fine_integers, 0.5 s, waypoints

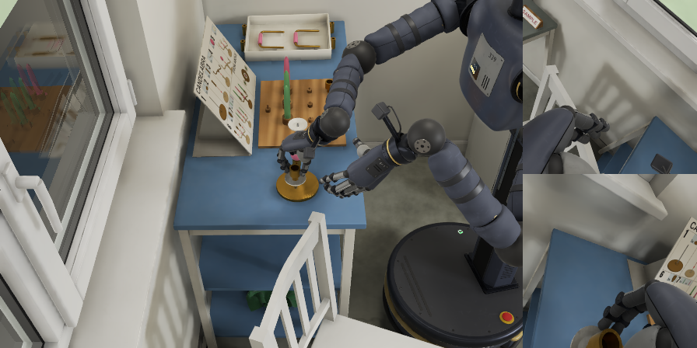R 615 18 188, 0 0 -100, 76 -65 0, 27, tips 14 25 125, 24 67 125, 7 68 126, -10 41 59, -22 40 54. L 552 219 394, 25 -80 -55, -75 -52 42, 96, tips 15 12 123, 21 -106 124, 4 -106 125, -13 -107 122, -28 -104 102. Base. Camera 843 1123 1332, -9 -69 -72, -98 18 -6
61518,1756,18764,-28469,-13222,-56,2710,1446,2519,12473,2419,6689,12522,652,6769,12565,-987,4069,5902,-2183,4000,5371,55165,21929,39377,20984,-8210,7639,9600,1504,1196,12310,2111,-10564,12425,398,-10617,12530,-1256,-10692,12153,-2814,-10437,10222,0,0,0

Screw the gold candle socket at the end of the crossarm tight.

61353,1663,18746,-28545,-13082,74,3580,1546,2119,12472,2419,7189,12522,652,7169,12565,-987,4071,6309,-2083,3900,5779,55128,21838,39399,20988,-8218,7641,9600,1502,1196,12309,2112,-10563,12425,398,-10616,12531,-1257,-10692,12153,-2814,-10436,10223,9,-2,2
